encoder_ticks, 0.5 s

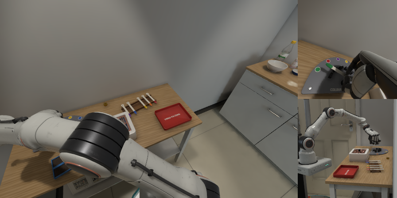R joints -72 40 72 -65 75 73, 407 636 67, 6 0 -100, 100 -5 6, 0, tips 25 52 155, 26 80 157, 9 64 89, -15 61 79, -31 60 72. Torso joints 362. Base. Camera 22 155 671, 70 -4 -71, -6 -100 0
1225,2499,2873,1305,2904,2881,0,25,52,155,26,80,157,9,64,89,-15,61,79,-31,60,72,362,0,0,2048

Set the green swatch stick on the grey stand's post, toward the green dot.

1225,2506,2878,1306,2893,2897,0,26,62,150,28,71,153,9,64,89,-15,62,79,-31,60,72,362,0,0,2048
